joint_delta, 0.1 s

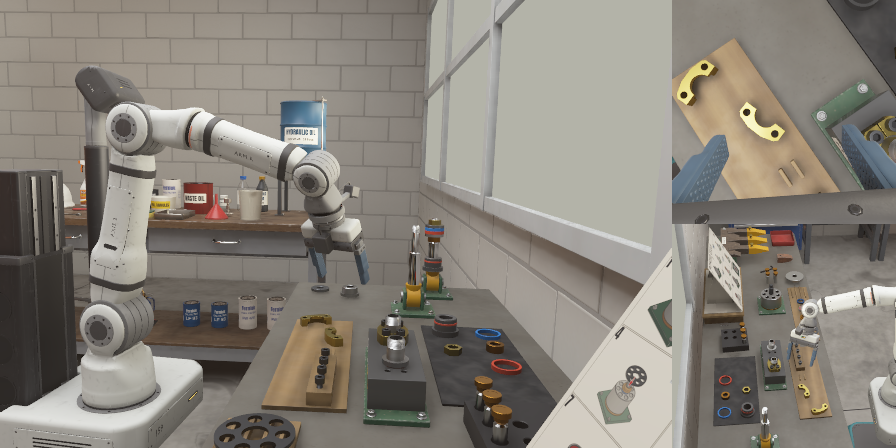R joints 4 4 104 26 65 -80, 524 57 165, 17 39 -91, 92 -40 1, 91. Torso joints 277. Base. Camera 679 -957 397, -16 98 -13, 99 17 2

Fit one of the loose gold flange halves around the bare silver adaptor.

R451507514508536369500 B500500500
